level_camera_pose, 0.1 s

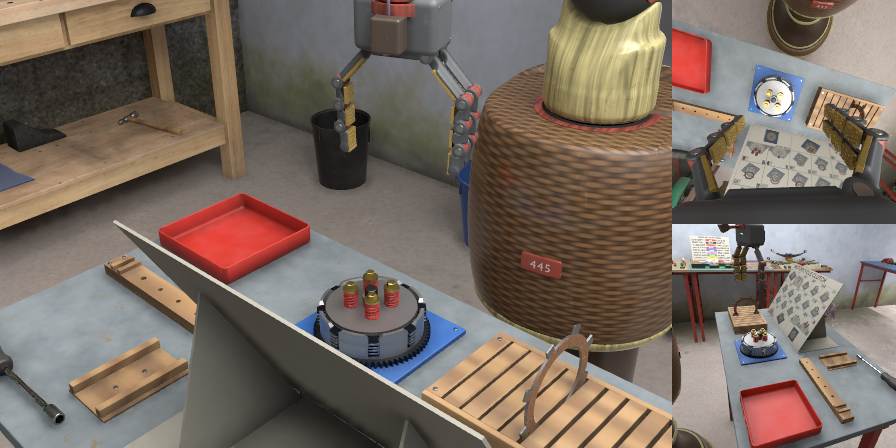R 62 366 813, 0 100 0, 89 0 -45, 120. Camera 620, -2 49 87, 100 3 0
R515592453500600500589500455120

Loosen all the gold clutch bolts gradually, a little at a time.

R510600457500600501595500469080
